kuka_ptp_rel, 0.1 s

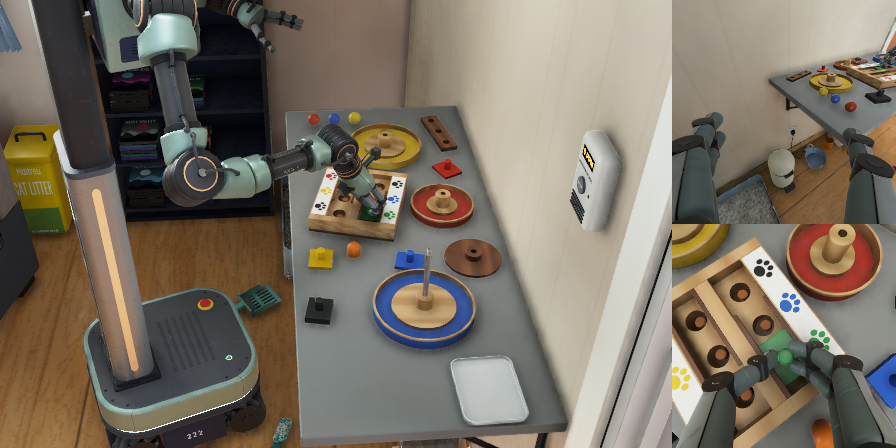R joints -15 43 107 46 -61 79, 450 -377 55, 43 15 -89, 37 -93 2, 9, tips 0 -14 145, 12 13 146, -12 13 146. L joints -8 44 85 119 -52 -4, 516 335 138, 61 -72 -34, -78 -62 -8, 126, tips 0 75 145, 12 -74 147, -12 -74 147. Torso joints 824. Base. Camera -224 -1722 1213, 31 71 -63, 92 -40 0

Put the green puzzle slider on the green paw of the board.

R: PTP_REL {A1 -0.43, A2 0.70, A3 0.03, A4 0.49, A5 0.55, A6 0.17}
R: GRIP(0.0)
